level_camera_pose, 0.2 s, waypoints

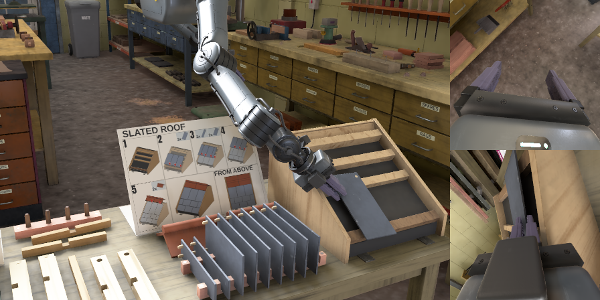R 295 540 1165, 73 67 17, -69 71 13, 11. L 63 531 2349, 66 74 -12, -44 25 -86, 94. Base. Camera 671, 0 35 94, 100 -1 0
R574635541573567517431571513011 L516633837566574488456525414094 B500500500

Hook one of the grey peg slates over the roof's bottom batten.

R574635541573567517431572513009
